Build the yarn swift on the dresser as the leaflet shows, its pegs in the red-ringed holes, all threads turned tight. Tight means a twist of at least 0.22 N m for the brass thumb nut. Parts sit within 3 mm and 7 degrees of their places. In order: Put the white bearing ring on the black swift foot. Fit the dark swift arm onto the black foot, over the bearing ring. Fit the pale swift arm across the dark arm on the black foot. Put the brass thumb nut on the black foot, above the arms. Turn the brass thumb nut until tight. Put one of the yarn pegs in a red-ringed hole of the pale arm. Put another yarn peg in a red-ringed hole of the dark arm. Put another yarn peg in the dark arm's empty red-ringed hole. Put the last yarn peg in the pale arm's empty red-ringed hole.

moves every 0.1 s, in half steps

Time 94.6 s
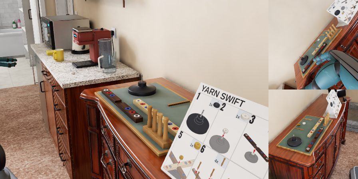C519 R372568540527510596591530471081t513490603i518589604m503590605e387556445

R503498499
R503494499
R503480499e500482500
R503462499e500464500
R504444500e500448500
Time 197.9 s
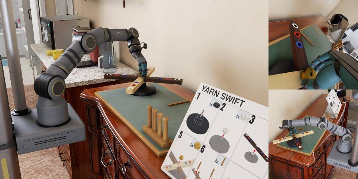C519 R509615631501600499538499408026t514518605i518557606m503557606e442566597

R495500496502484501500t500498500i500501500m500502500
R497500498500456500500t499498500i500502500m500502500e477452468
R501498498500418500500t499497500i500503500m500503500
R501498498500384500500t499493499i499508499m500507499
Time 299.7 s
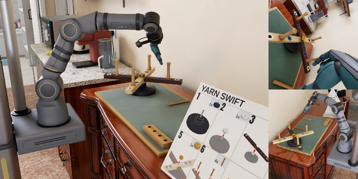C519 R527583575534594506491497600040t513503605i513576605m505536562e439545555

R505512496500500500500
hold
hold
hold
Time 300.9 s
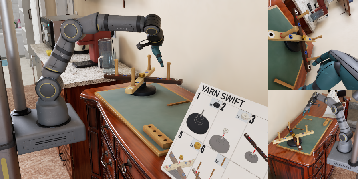C519 R527585575534594506491497600040t513503605i513576605m505536562e439545555

done
